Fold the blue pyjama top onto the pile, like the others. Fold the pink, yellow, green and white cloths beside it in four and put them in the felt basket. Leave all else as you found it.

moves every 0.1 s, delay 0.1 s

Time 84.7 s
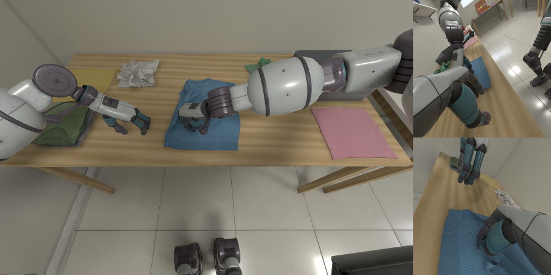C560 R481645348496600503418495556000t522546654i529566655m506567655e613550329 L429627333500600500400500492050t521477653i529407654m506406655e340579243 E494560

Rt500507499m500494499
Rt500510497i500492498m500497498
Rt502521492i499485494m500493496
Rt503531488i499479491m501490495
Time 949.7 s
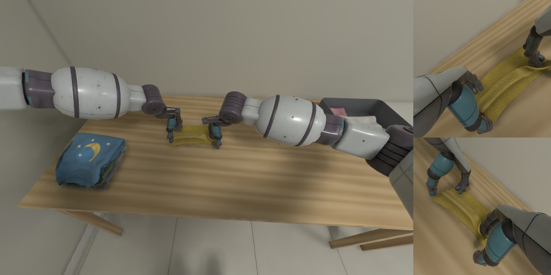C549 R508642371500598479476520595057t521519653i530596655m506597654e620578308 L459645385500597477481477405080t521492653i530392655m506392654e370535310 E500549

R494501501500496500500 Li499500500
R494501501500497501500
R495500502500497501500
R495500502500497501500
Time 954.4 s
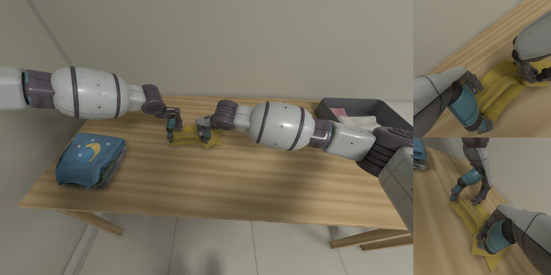C549 R496644374501600498450503587000t522550653i530564655m506563654e616581310 L459645385500597476481477405080t521492653i530392654m506392654e370535310 E500549

R501501500502500501500t501506498i500495498m501500500
R501501500502499501500t501500500i500498499m500502501
R501501500503499501500m500502501
R501502499502500501500t500500499i500498499
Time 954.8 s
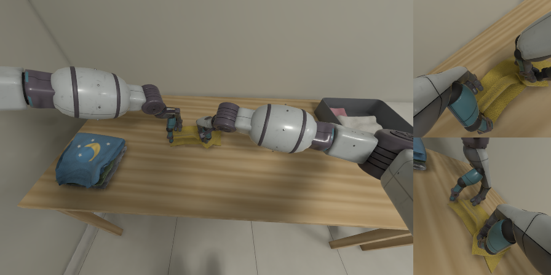C549 R496644374499600501450499586000t521551652i530565655m506562653e618581309 L459645385500597476481477405080t521492653i530392654m506392654e370535310 E500549

R500502499502500501500t500501499 Li500500501
R500501500502500501500
R500501500502500502500
R501500500502500502500 Lm500499500
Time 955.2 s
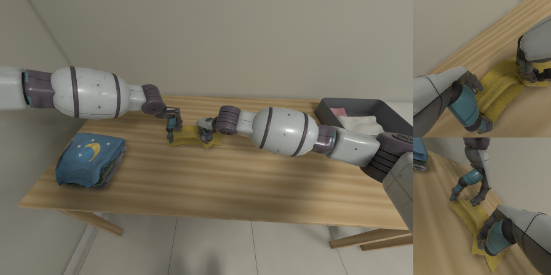C549 R497645374498600504450496586000t521549652i530564654m506563654e619583307 L459645385500597476481477405080t521492653i530392655m506392654e370535310 E500549

R501501500502500501500
R501501500502499501500 Li501499499
R500501500502499501500
R501501500502500501500
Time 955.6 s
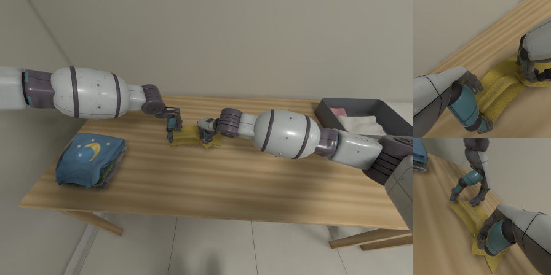C549 R497645374496600507449492586000t521549652i530564654m506563654e620584306 L459645385500597476481477405080t521492653i530392655m506392654e370535310 E500549

R500501500502500501500
R500501500502500501500
R500501500502499501500
R501501500502499502500 Lm500500501
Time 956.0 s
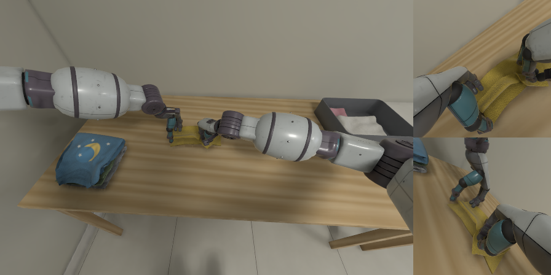C549 R497645374494599510449489585000t521549652i530564654m506563654e621585304 L459645385500597476481477405080t521492653i530392654m506391654e370535310 E500549

R501501500502500502500t501503500i500497499 Li499500500
R501501500502500501500
R500501499502499501500
R500501500502499501500
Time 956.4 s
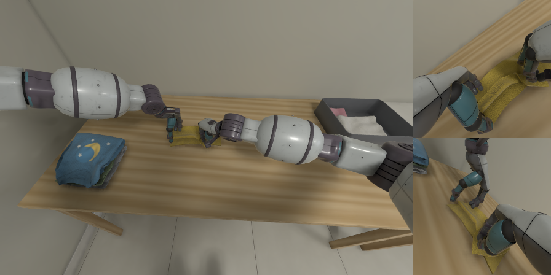C549 R497645374492599513449485585000t521549653i530564654m506563654e622586302 L459645385500597477481477405080t521492653i530392654m506392655e370535310 E500549

R500501500502500501500
R500501500502500501500
hold
hold
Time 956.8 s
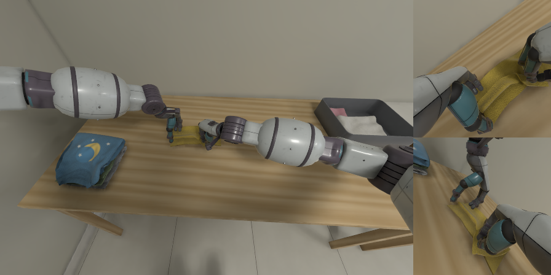C549 R497645374490598516448482584000t521550653i530564654m506563654e623587301 L459645385500597477481477405080t521492653i530392654m506392655e370535310 E500549

Li500500501m500499500
hold
Rt501502499i500498499
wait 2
Ri500498500 Li500500499
hold
Ri499497499
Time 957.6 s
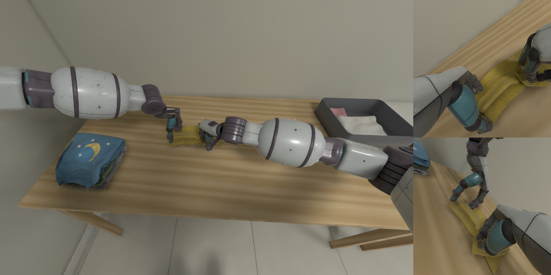C549 R497645374490598516448481584000t521550652i530565654m506563654e623587301 L459645385500597477481477405080t521492653i530392655m506392655e370535310 E500549

hold
Lm500500499
hold
Li501500500
hold
Ri500498500 Lm500499501
hold
Rt501502500
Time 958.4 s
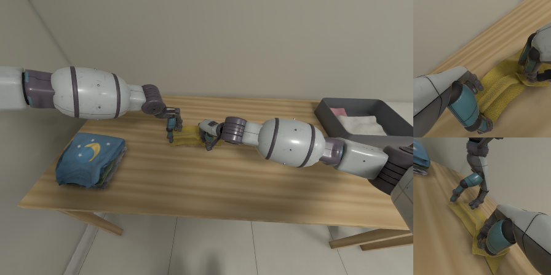C549 R497645374490598516448481584000t521550652i529565655m506563654e623587301 L459645385500597476481477405080t521492653i530392654m506392654e370535310 E500549

R500500500501500500500t500498500i501502499m500505500
R500500500501500501500t500490501i500508500m500512501 Li499500501
R500500500501500501500t501486501i500515501m500517501
R500499501501500501500i500515500
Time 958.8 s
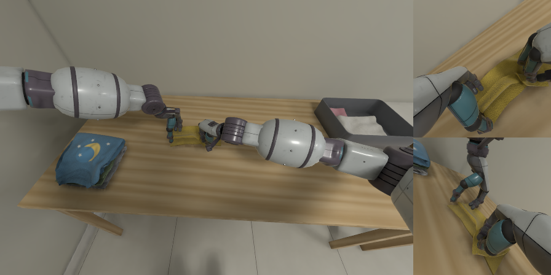C549 R497645374490598517448480583000t521547653i530566654m506568654e624588300 L459645385500597476481477405080t521492653i530392655m506392654e370535310 E500549

R499498501501500501500t500493500 Lm499500501
R499498501501500501500
R500499500502500501500 Li500499499
R500499500e502499499
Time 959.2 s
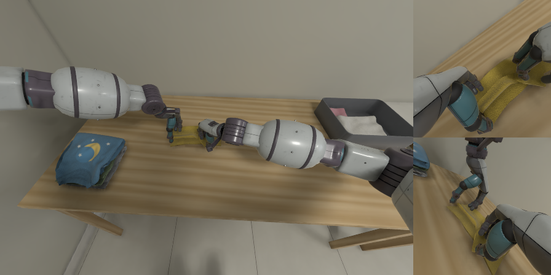C549 R497645374488598518449478583025t521535653i530581654m506581655e624588300 L459645385500597476481477405080t521492653i530392655m506392655e370535310 E500549

R499499500501500501500e501498500
R499498501502500501500 Lm500499500
hold
R500500500501500501500
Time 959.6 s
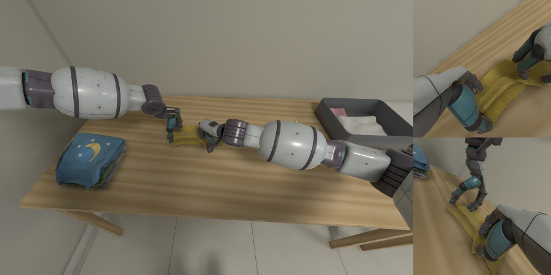C549 R496644374487597521449476583026t521535653i530581654m506581655e625588299 L459645385500597477481477405080t521492653i530392654m505392655e370535310 E500549

R500499500501500501500
R500499500502500501500
hold
R500500500501500500500 Lm500499500
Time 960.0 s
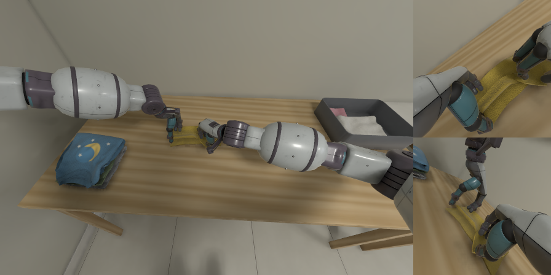C549 R496644375486596523449473582026t521535653i530581654m506581655e625589298 L459645385500597476481477405080t521492653i530392654m506392655e370535310 E500549

R500500500501500501500
R499500500502500501500
R500500500
R500499500501500501500
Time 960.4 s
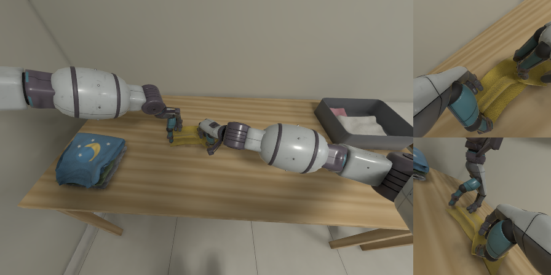C549 R496643374485596525450471581026t521535653i530581654m506581655e625590297 L459645385500597476481477405080t521492653i530392654m506392654e370535310 E500549

R500500501501500501500
R500500500502500501500
Lm501499500
R500501500501500501500
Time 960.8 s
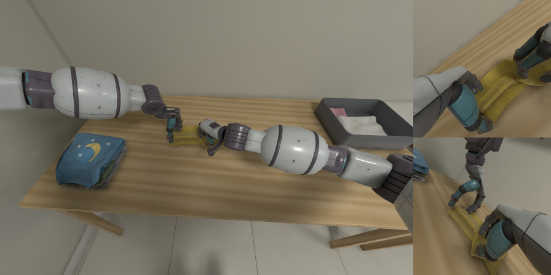C549 R496643375484595527450469581026t521535653i530581654m506581655e626591296 L459645385500597476481477405080t521492653i530392654m506392654e370535310 E500549

R500501500501500501500 Li500500501
R500501500502500501500
hold
R500500500501500501500 Lm499499501
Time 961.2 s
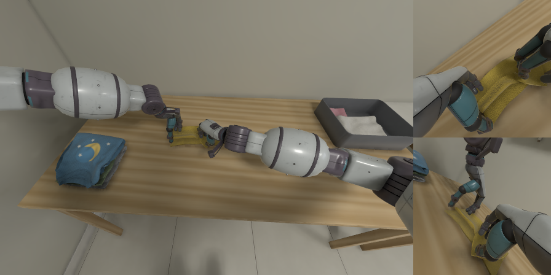C549 R496643374482594529450466580026t521535653i530581654m506581655e626592295 L459645385500597476481477405080t521492653i530392655m506392654e370535310 E500549

R500500500501500501500
R500501500502500501500 Li500500499m499500501
hold
R500501499501500501500
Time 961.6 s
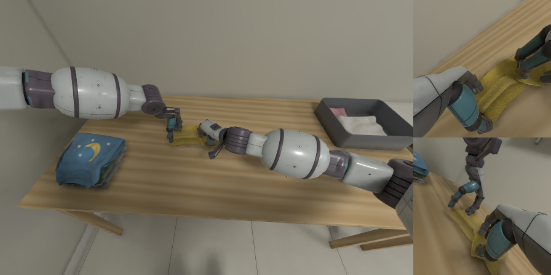C549 R496643375481593530451464579026t521535653i530581654m506581655e627594294 L459645385500597477481477405080t521492653i530392655m506392655e370535310 E500549

R500500499501500501500
R500501499502500501500 Lm500499500
hold
R500501500501500500500
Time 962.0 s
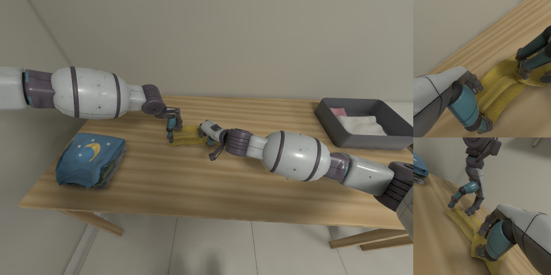C549 R496643374480592532451462579026t521535653i530581654m506581655e627595292 L459645385500597477481477405080t521492653i530392654m506392655e370535310 E500549

R500501500501500501500
R501501499502500501500 Lm500499500
R501501499
R500500500501500501500
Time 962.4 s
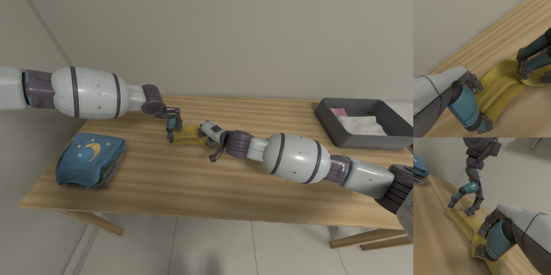C549 R496643374479592534452460578026t521535653i530581654m506581655e628596291 L459645385500597476481477405080t521492653i530392654m506392655e370535310 E500549

R500501500501500501500
R500501500502500501500
R500501499
R501501499501500501500
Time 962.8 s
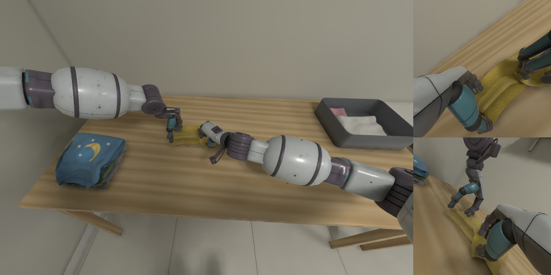C549 R496643374478591536452458577026t521535653i530581654m506581655e628597290 L459645385500597476481477405080t521492653i530392654m506392654e370535310 E500549

R501502500501500501500 Li500500501
R500502500502500501500
R500501500
R500501499501500501500
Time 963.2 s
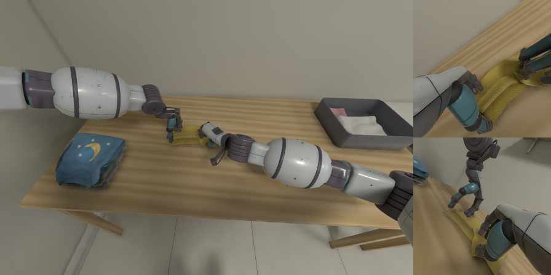C549 R496644374477590538453455576026t521535653i530581654m506581655e628599288 L459645385500597476481477405080t521492653i530392655m506392654e370535310 E500549

R500501500501500501500
R500502500502500501500
R500502501 Li501499499
R500504500e500499500
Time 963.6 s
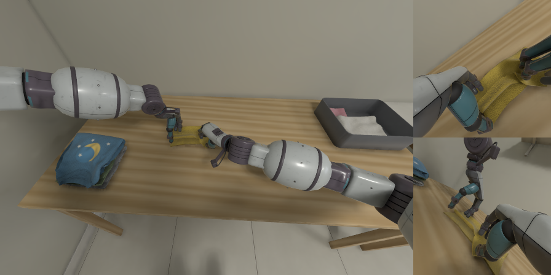C549 R496644374475588540453453575026t521535653i530581654m506581655e628600287 L459645385500597476481477405080t521492653i530392655m506392654e370535310 E500549

R500505500 Lm499499500
R500505500
R500505500
R500504500
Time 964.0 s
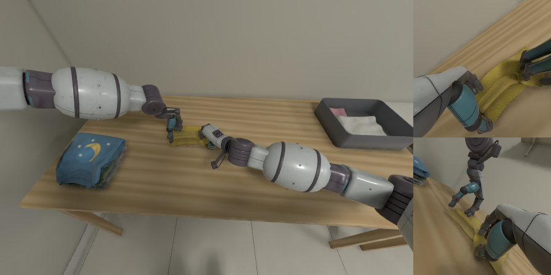C549 R496646374475588540454453575026t521535653i530581654m506581655e628601286 L459645386500597476481477405080t521492653i531392654m506392654e370535310 E500549

Li499500500
hold
Rt501498500
hold
R500502501t501497500 Lm500500501
R502502501t501497501
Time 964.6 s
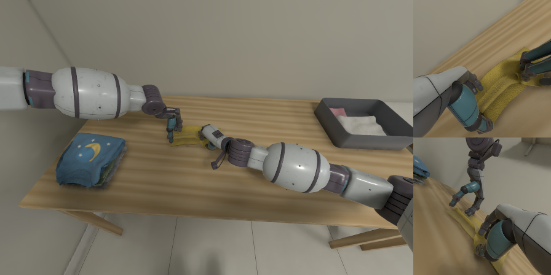C549 R496647374475588540454453575024t521536653i530581654m506581655e628601286 L459645386500597476481477405080t521492653i530392654m505391654e370535310 E500549

R503502500t501497501 Lm501500500
R506502499t500496501 Lm501500500
R508502499
R509501499t499495501
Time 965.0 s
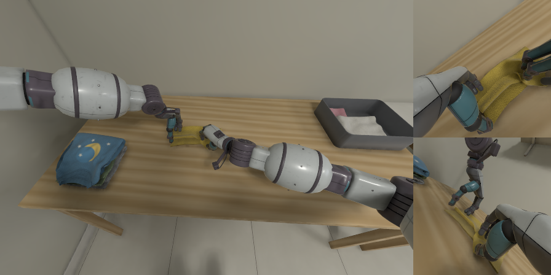C549 R498647373475588540454453575024t523537653i530581654m506581655e629601286 L459645386500597477481477405080t521492653i530392654m506392654e370535310 E500549

R508501499t498495501
R508502499t498495501
R509502500t498495501 Li500500501
R509502500
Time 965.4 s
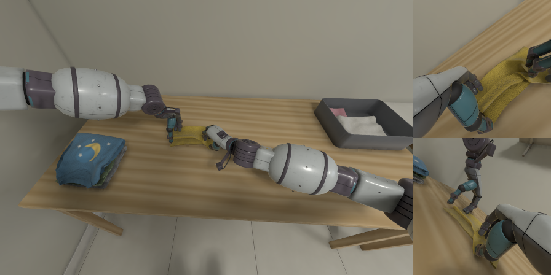C549 R501646373475588540454453575025t522536653i530581654m506581655e632600284 L459645386500597476481477405080t521492653i530392654m506392654e370535310 E500549

R509502500t498495501 Lm499500500
R509502500t498495501
R509502500
R509502500t498495501
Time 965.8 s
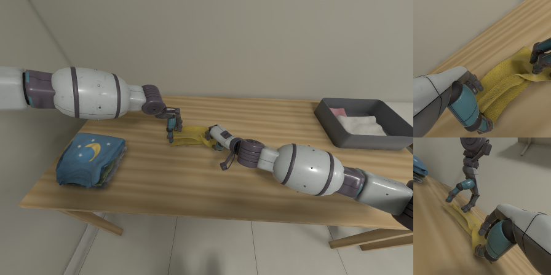C549 R505646373475588540454453575026t522535653i530581654m506581655e634598282 L459645386500597476481477405080t521492653i530392655m506392654e370535310 E500549

R509503501
R509503501 Li500500499
R509503500 Lm500499501
R509503500e506494498
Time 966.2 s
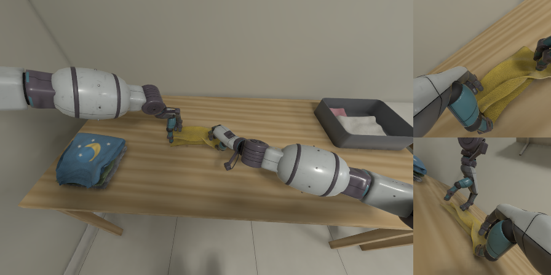C549 R508646373475588540454453575026t522535653i530581654m506581655e637597280 L459645386500597476481477405080t521492653i530392655m506392654e370535310 E500549

R509502501t498495501
R508502501 Li501500500
R505503501
R503503501
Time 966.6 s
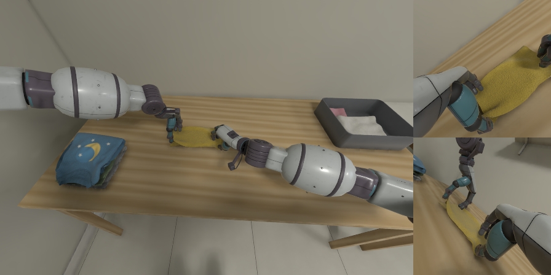C549 R512646373475588540454453575026t521535654i530581654m506581655e639594279 L459645386500597477481477405080t521492653i530392654m506392655e370535310 E500549

Lm500499500
hold
Rt498495500 Li499500500
R501502500 L500501500
R501498500 L500498500
R501493501 L500493499
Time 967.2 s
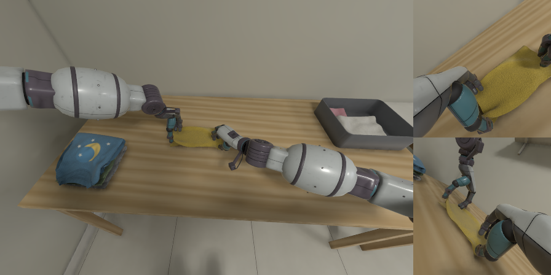C549 R512646373475588540454453575026t521535653i530581654m506581655e639594278 L459645385500597476481477405080t521492653i530392654m506392655e370535310 E500549

R501487501 L499487499
R503482501t501501500 L498482498
R506480501t501504500 L495481496
R509481502 L493482495m500501499e493489493
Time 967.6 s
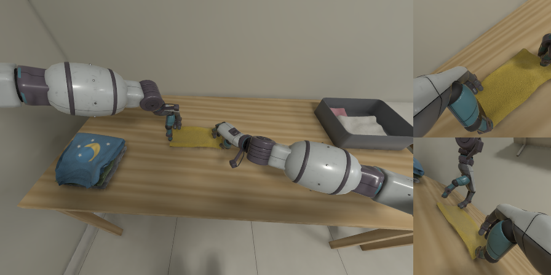C549 R513641373475588540454453575030t520530654i530581654m506581655e641591279 L458640385500597476481477405080t521492653i530392654m506391655e369532308 E500549

R509484502499498499500t501503500 L492484496500500500500e492489492
R509486503498497498500 L492486497501499500500e492492492
R508488504496496497500 L492489497502499500500
R507488504496495497500 L492489498503499500500
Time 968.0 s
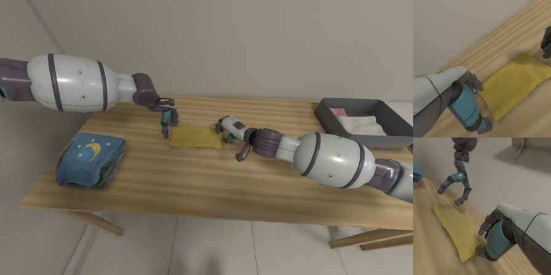C549 R516634374476589539451454574026t521534654i530581654m506581655e644584280 L455633383500597477481477404080t521492653i530392654m506392654e365529305 E500549

R507488504496494497500 L492490498503499500500
R508489503496494497500 L492490498502499500500
R508488504496495497500 L490490498502499500500
R508489504496495497500 L490490498503499501500
